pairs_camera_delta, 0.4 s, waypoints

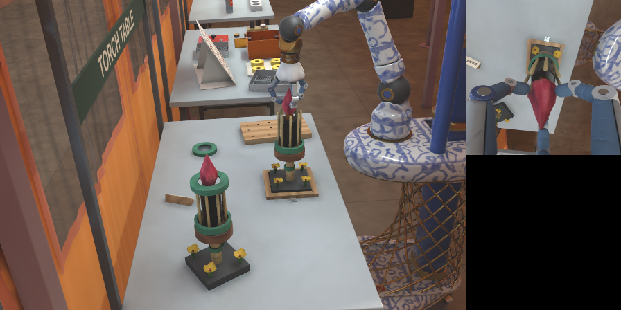R 186 -167 1649, 4 86 50, 93 14 -33, 42, tips 0 -32 135, 25 14 133, -23 13 132. Base. Camera 985, -6 -87 -49

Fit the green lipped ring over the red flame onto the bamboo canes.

position x=-2 y=-29 z=-16 rotation rx=+0.0 ry=+0.4 rz=+0.2 grip=+41 thumb thumb_x=+0 thumb_y=-22 thumb_z=+11 index index_x=+21 index_y=+12 index_z=+14 middle middle_x=-21 middle_y=+12 middle_z=+14
